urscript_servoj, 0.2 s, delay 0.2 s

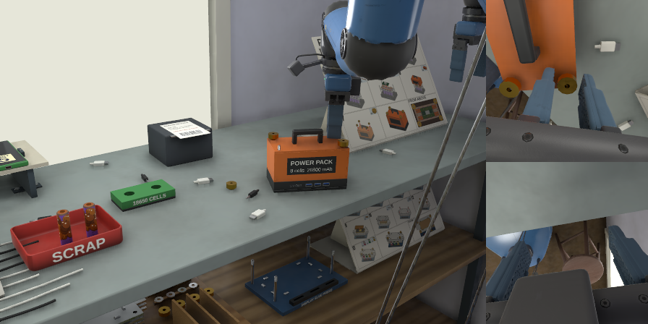R joints 40 2 113 0 -115 -40, 351 -443 188, 0 0 -100, 0 -100 0, 94. L joints -39 12 86 0 -97 -96, 414 -53 105, 0 0 -100, 71 -70 0, 31. Torso joints 830. Base. Camera -272 706 417, 75 -56 -36, -60 -80 0
servoj([0.6977, 0.0344, 1.9674, -0.0004, -2.0013, -0.6986]) # right
rq_move(0) # right
servoj([-0.6782, 0.2015, 1.4932, -0.0014, -1.6946, -1.6737]) # left
rq_move(172) # left
set_torso([0.830])
set_base([0.000, 0.000, 0.0000])

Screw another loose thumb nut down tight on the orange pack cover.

servoj([-0.6791, 0.2039, 1.4921, -0.0012, -1.6966, -0.7533]) # left
set_base([0.000, 0.000, -0.0001])
